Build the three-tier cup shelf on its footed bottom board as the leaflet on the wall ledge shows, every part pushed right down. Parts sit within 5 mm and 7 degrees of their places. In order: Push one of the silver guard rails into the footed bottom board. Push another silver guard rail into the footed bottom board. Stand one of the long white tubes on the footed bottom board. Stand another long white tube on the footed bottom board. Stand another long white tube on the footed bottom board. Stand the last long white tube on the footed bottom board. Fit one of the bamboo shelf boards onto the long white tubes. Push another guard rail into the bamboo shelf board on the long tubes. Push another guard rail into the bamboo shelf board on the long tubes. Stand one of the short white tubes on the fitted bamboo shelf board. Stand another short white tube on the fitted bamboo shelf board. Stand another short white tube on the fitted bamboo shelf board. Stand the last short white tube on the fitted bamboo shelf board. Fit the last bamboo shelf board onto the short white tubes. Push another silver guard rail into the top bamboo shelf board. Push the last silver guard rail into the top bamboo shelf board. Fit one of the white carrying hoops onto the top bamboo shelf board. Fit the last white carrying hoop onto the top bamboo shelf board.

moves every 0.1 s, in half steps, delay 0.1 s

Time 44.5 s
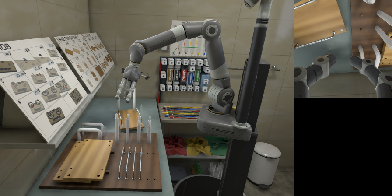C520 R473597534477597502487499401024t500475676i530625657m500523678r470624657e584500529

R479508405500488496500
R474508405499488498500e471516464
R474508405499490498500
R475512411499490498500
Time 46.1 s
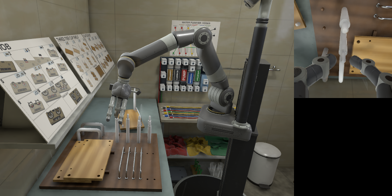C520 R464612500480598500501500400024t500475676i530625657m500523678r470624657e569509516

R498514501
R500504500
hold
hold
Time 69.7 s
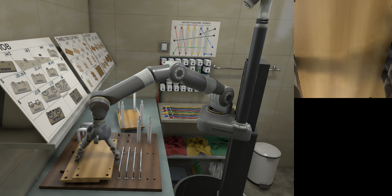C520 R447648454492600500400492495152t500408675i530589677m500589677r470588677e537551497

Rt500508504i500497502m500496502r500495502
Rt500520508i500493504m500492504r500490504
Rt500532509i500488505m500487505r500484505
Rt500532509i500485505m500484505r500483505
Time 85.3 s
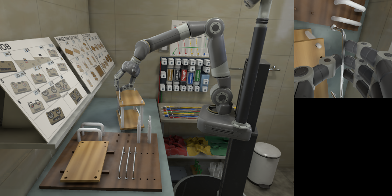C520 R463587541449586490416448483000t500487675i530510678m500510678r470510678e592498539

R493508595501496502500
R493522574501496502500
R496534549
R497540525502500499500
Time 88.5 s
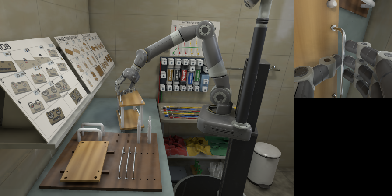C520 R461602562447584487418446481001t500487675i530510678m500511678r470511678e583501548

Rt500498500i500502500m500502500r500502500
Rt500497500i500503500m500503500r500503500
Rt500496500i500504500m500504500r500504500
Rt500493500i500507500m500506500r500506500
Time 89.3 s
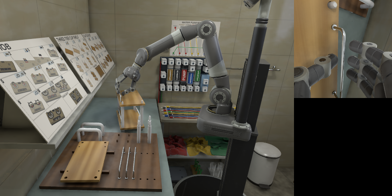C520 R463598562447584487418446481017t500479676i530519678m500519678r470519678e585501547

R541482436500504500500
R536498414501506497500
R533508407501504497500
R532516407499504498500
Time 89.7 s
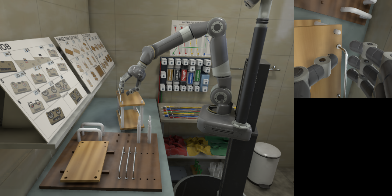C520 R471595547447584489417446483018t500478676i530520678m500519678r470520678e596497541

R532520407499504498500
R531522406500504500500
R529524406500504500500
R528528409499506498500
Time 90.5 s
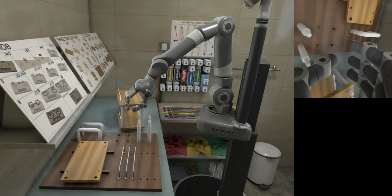C520 R484606506447585493416447489018t500478676i530520678m500519678r470520678e602496533

R523534407500506500500
R521534407500506500500
R522534409
R522534409500504500500
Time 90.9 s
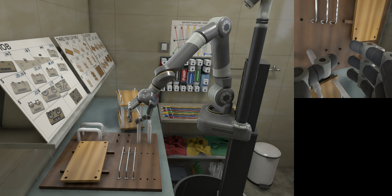C520 R489614486447585495415447492018t500478676i530520678m500519678r470520678e596497529

R521534407500506500500
R518532406498506501500
R517534409498504501500
R517534409500504500500
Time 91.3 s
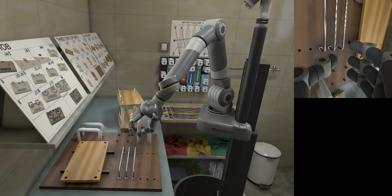C520 R493622465447585497415447496018t500478676i530520678m500519678r470520678e587500521

R519534408499504498500
R516536412500504500500
R514540423500504500500
R510544451
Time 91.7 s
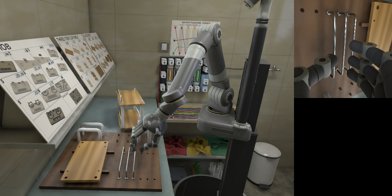C520 R497630445448585500415448498018t500478676i530520678m500519678r470520678e579506508

R505544481
R501526497498500501500
R502508499
hold
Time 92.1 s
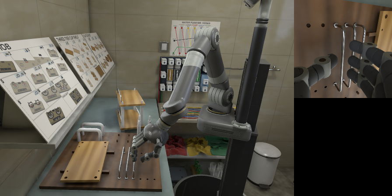C520 R498637440448585500415448500018t500478676i530520678m500519678r470520678e574511501

hold
hold
hold
R492512501
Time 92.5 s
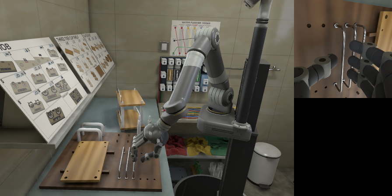C520 R498637440448585500415448499018t500478676i530520678m500519678r470520678e575511501

R483524500
R481528501
R483524500
R485522500
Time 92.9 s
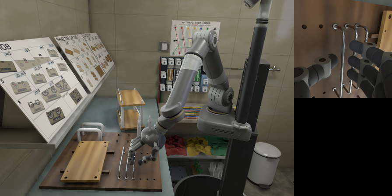C520 R495642441448585500415448499018t500478676i530520678m500519678r470520678e572513499

R487520501
R494512500
R498502501
hold
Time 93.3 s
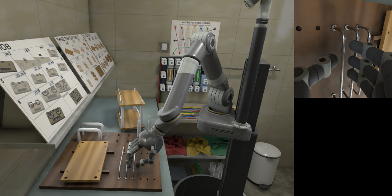C520 R493646440448585500415448499018t500478676i530520678m500519678r470520678e569516497

hold
R500500500t500504500i500495500m500496500r500495500
Rt500505500m500495500
Rt500505500i500494500m500495500r500495500
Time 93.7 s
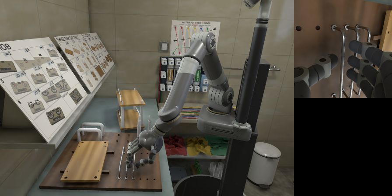C520 R493646441448585500415448499015t500480676i530518678m500518678r470517678e569516497

Rt500505500i500494500m500495500r500494500
Rt500505500i500494500m500495500r500494500
Rt500505500i500494500m500495500r500494500
Rt500500499i500499500m500495500r500499500
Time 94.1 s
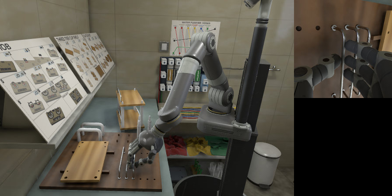C520 R493646441448585500415448499004t500485676i530511679m500512678r470511679e569516497

Rt500504498i500497498m500498499r500497498
Rt500512495i500493497m500495498r500493497
Rt500520491i500489496m500492496r500490496
R500496500t500522489i500489495m500490495r500489495
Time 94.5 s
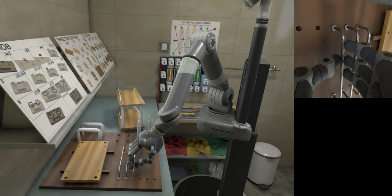C520 R493646441448585500415448499002t500486676i530510678m500510678r470510678e569516497

R501472502t500521490i500488495
R499446507r500488495
R497432529500498500500
R493430552500496500500
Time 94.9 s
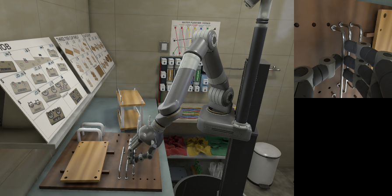C520 R492638442448585499415448499000t500487675i530510678m500510678r470510678e571513500

R488430572500496500500
R487432579499496498500
R487434581499496498500
R487434581500496500500
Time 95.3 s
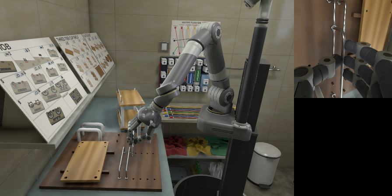C520 R490622458448585497415448497000t500487675i530510678m500510678r470510678e580504514

R488434583500496500500
R488434583499496498500
R489438584499496498500
R490440586500494500500
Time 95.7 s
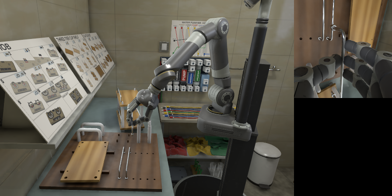C520 R487608476448585495415448494000t500487675i530510678m500510678r470510678e592498526

R493444589
R494448593501496497500
R496456597501494497500
R499464598500494500500
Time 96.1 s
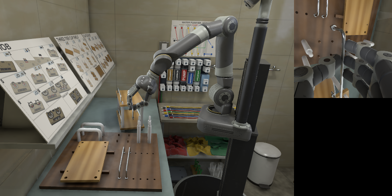C520 R486596496448585492415448491000t500487675i530510678m500510678r470510678e605496532

R505472602500496500500
R507478603502496499500
R508484605502494499500
R510486606
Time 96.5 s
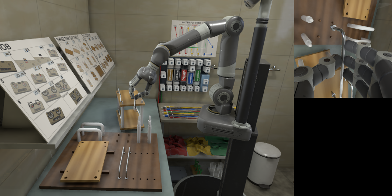C520 R487590518449585491416448487000t500487675i530510678m500510678r470510678e614495533

R512490605502496499500
R512494605502494499500
R514498604502494499500
R515500606502496499500
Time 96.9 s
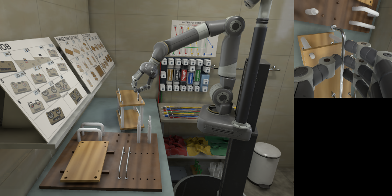C520 R490588542449585489416448484000t500487675i530510678m500510678r470510678e617495535

R516502604502496499500
R516504599502496499500
R513516579502496499500
R509532555
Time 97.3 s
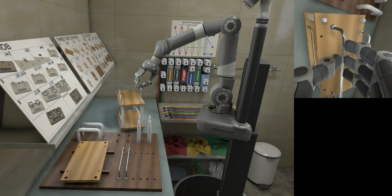C520 R493589564450585488417448481000t500487675i530510678m500510678r470510678e614495537

R502540527
R502538510
R503522501
hold
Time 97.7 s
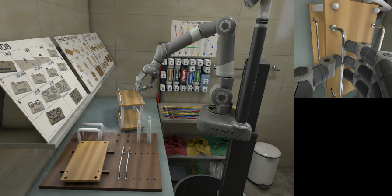C520 R494597570450586488417449480000t500487675i530510678m500510678r470510678e609495539

R499500498
R499500498
hold
hold
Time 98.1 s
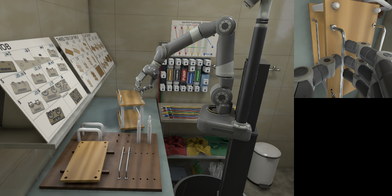C520 R494597570450586488417448480000t500487675i530510678m500510678r470510678e609495539

R500504500501500502500
R498508501500502504500
R498510501
R496508502
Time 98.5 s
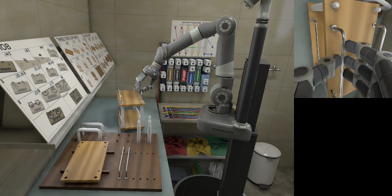C520 R494598569448585488417447481000t500487675i530510678m500510678r470510678e609495539

R496506500
R497506499
R500504500
hold
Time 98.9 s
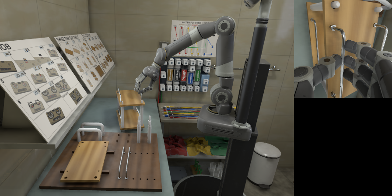C520 R493600569448585488417447481000t500487675i530510678m500510678r470510678e608495539

hold
hold
R500504500
R500508500
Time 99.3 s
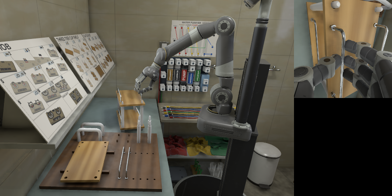C520 R493600570448585488418447481000t500487675i530510678m500510678r470510678e608495539

R502510499
R503508501
hold
R500502500
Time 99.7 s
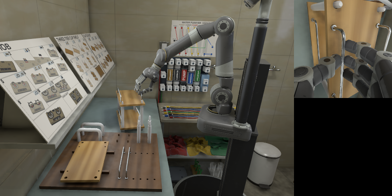C520 R494601570448585488418447481000t500487675i530510678m500510678r470510678e607495540

hold
hold
Rt500513495i500495498m500494498r500495499
Rt500497502i500524507m500515505r500525507
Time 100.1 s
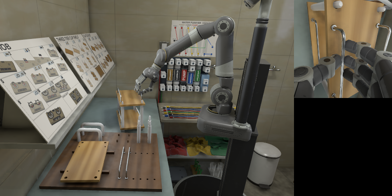C520 R494601570448585488418447481000t500487675i530510678m500510678r470510678e607495540

Rt500459510i500569504m500543508r500572503
Rt500431505i500597488m500570502r500598486
Rt500433499i500586473m500551499r500586472
Rt500459494m500539492
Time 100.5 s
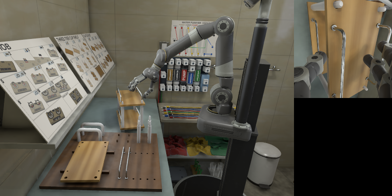C520 R493602570448585488418447481097t500443685i530590680m500564686r470591678e607495540

Rt500476493i500521485m500519494
Rt500486495i500509492r500507494
Rt500489495r500503497
Rt500494497
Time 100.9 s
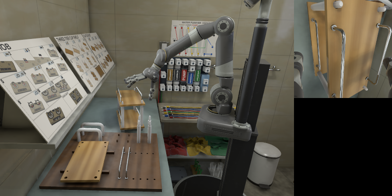C520 R493602570448585488418447481152t500410678i530623659m500589679r470623658e607495540

R507488501t500507499m500493500
R521466504500498500500t500512500m500489500
R525454492504492500500t500511499m500490499
R511460469512482502500t500509499m500490499
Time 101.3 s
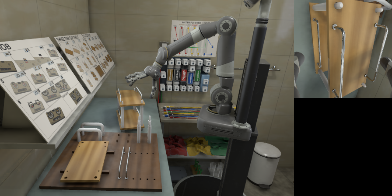C520 R496597570448585488418447479140t500417677i530619662m500580679r470624657e610495539

R496472452515474500500t500508499m500490499
R488484444517472500500t500507500m500488500
R486488445520470501500t500507500m500488500
R486488443520470501500t500507500m500487500
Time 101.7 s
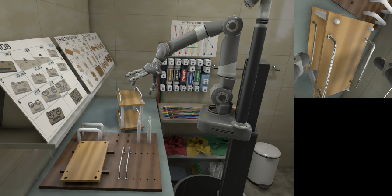C520 R496591559450586489425450457118t500426676i530619662m500567678r470624657e617495537

R489488442518470501500t500507500m500488500
R495488444518472501500t500508500m500488500
R499486444520472501500t500508500m500488500
R503486443520470501500t500509500m500488500
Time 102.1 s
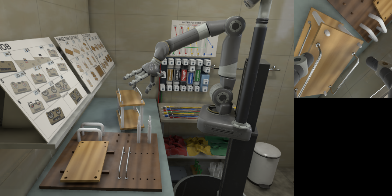C520 R494589547451587490437458435095t500434676i530619662m500552678r470624657e618495536

R507496448517470500500t500510500m500488500
R509508453517472500500t500510500m500488500
R506520457519472499500t500510500m500488500
R507530458519470499500t500509500m500488500
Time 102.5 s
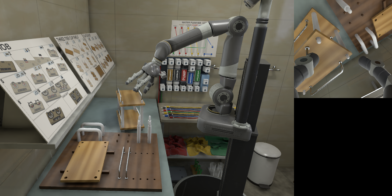C520 R495589535453588492454469417070t500444676i530619662m500538678r470624657e620495535

R508538462519472499500t500511500m500488500
R509544464519472499500t500512500m500494500
R507546465518472501500t500512500m500495500
R507548465518472501500t500512500m500496500
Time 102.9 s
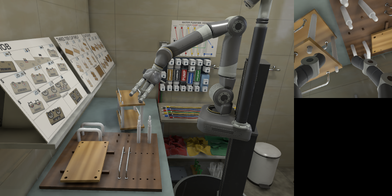C520 R497598527456589496474483405046t500456676i530619662m500526678r470624657e618495534

R510548466519470499500t500513500m500497500
R510552466519470499500t500513500
R506552472515478500500t500503499i500505495m500496499r500500501
R504552483509486501500t500507497i500503498m500487495r500497503
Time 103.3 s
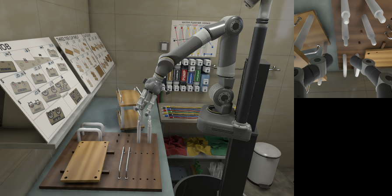C520 R499609519456590499496497400029t500471676i530619662m500523678r470624657e613495534

R503538492504492500500t500503499i500505495m500498499r500500501
R501518497t500508498i500503497m500493498r500496503
Rt500512497i500496503m500489496r500493506
Rt500498501i500503498m500505502r500501498
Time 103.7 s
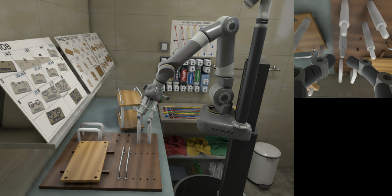C520 R499616518456590500501500400015t500476674i530622659m500515675r470621661e608495533

Rt500497502m500511504r500505496
Rm500512504r500505495
R501502502r500505496
R494514502r500505496
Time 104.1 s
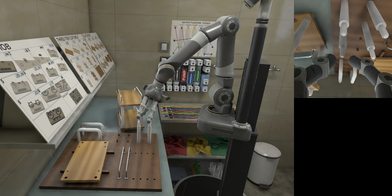C520 R499616518456590500501500400023t500475675i530624658m500521678r470619662e608495533

R487524501
R485528500500502500500
R487526501r500502498
R489524500
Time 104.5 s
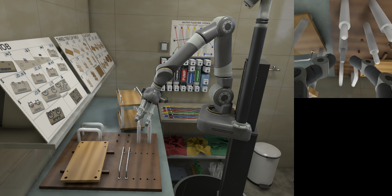C520 R497621518457590500500500400024t500475676i530624658m500522678r470624658e602496533

R491522499
R494514500
hold
hold
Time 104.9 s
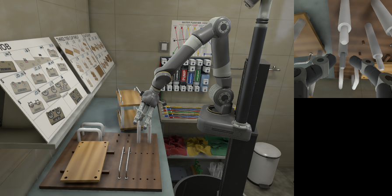C520 R495625518457590500500500400024t500475676i530624658m500522678r470625657e597497533

hold
Rt500504500m500496500
Rm500495500
Rt500505500m500495500
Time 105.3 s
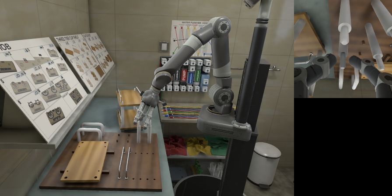C520 R495625518456590500500500400021t500476676i530624658m500520678r470625657e597497533

Rt500505500m500495500
Rt500504500m500495500
Rt500504500m500495500
Rt500504500m500495500
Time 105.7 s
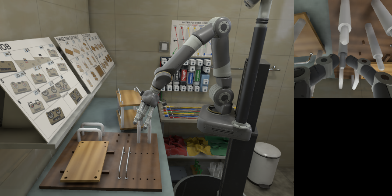C520 R495625518456590500500500400010t500482676i530624658m500515678r470625657e597497533

Rt500501500m500498499
Rt500504498i500499501m500493496r500496503
Rt500507497i500495504m500487494r500493506
R500496500t500509496i500491507m500486494r500493506
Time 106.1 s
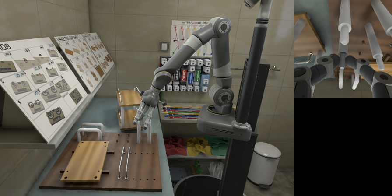C520 R495625518456590500500500400007t500483676i530623659m500513678r470622659e597497533

R500470500i500492507r500492506
R499440503i500492506r500492506
R494420513500502500500i500492505r500492506
R489412522499506498500i500492505r500492505
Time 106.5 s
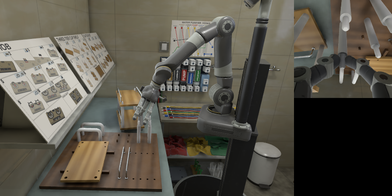C520 R495616519456590500500500400006t500484675i530612667m500512677r470613666e602496533

R484406530499508498500i500492505r500492505
R481402534500508500500i500492505r500492505
R480402536500508500500i500493504r500492505
R480402536499510498500
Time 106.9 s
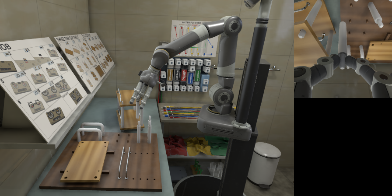C520 R491595525456590502494500400006t500484675i530602673m500512677r470604672e612495534

R481402538500510500500
R480404541500510500500i500498501r500499500
R479406543498510501500
R475410549500510500500
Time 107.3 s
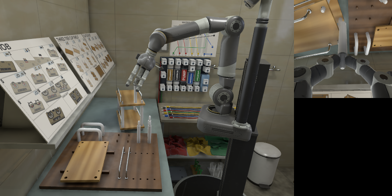C520 R487573534457590504487499401006t500484675i530599675m500512677r470599675e615495534

R470418560500510500500i500498500r500497501
R466430566500512500500
R461446579500512500500i500498501r500496501
R458464588498512501500
